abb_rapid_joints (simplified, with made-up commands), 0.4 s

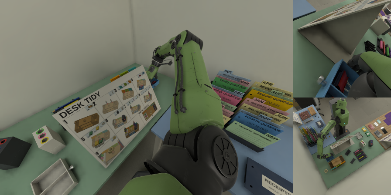R joints -57 125 54 78 39, 466 -518 65, 15 -8 -99, -4 100 -8, 96, tips 17 -25 116, 22 116 117, 5 115 120, -11 115 118. Torso joints 542. Base. Head -49 46. Camera 103 -61 519, 46 -52 -72, -75 -66 0
MoveAbsJ [-57.1,124.9,53.5,77.6,39.3], v10, fine, tool0;
g_MoveTo 96.0;
Set_thumb [17.5,-24.8,116.4];
Set_index [21.5,116.2,117.2];
Set_middle [4.9,115.4,120.4];
Set_ring [-11.5,114.7,117.9];
Set_torso [542.0];
Set_base [0.0,0.0,0.0];
Set_head [-48.8,45.9];

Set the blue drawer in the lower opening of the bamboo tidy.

MoveAbsJ [-56.0,125.0,55.5,76.7,40.0], v30, fine, tool0;
Set_thumb [10.4,-19.3,117.3];
Set_index [21.5,100.7,122.5];
Set_middle [5.3,104.2,122.6];
Set_ring [-10.9,101.7,121.7];
